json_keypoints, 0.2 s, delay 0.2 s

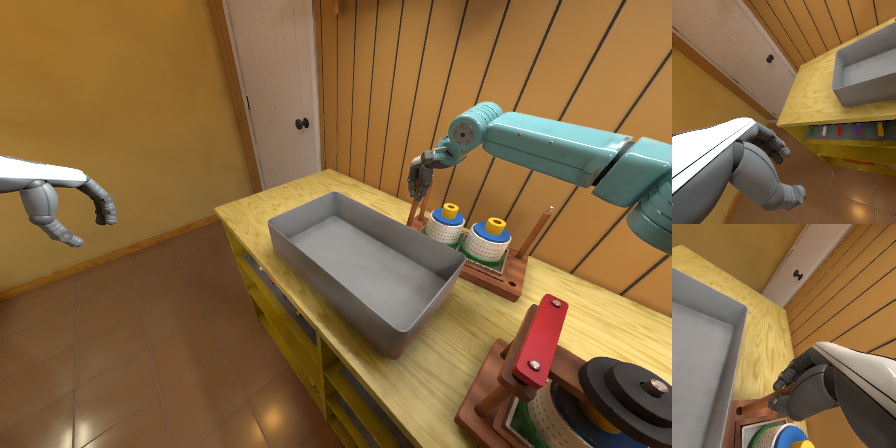R 690 -305 187, 0 0 -100, 100 6 0, 8, tips 16 35 125, 21 57 125, 4 60 125. L 541 351 254, 1 0 -100, -99 13 -1, 44, tips 15 -18 124, 21 -77 125, 4 -77 125. Base. Head -8 36. Camera 188 -12 479, 80 -11 -59, -14 -99 0
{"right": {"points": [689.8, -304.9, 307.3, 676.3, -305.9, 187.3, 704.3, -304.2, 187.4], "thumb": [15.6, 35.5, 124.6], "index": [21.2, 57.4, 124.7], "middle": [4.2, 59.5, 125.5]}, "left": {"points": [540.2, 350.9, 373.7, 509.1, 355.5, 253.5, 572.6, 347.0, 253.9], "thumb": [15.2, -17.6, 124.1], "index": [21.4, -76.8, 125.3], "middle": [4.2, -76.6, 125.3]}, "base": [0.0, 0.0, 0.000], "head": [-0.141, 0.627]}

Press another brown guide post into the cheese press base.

{"right": {"points": [699.5, -300.6, 285.2, 690.4, -301.6, 165.2, 710.4, -300.1, 165.3], "thumb": [16.6, 40.5, 123.5], "index": [21.2, 55.4, 124.7], "middle": [4.6, 56.9, 124.3]}, "left": {"points": [539.6, 351.0, 374.3, 508.4, 355.6, 254.1, 572.2, 347.0, 254.5], "thumb": [15.3, -17.4, 124.1], "middle": [4.2, -76.9, 125.3]}, "base": [-0.2, -0.1, 0.000]}
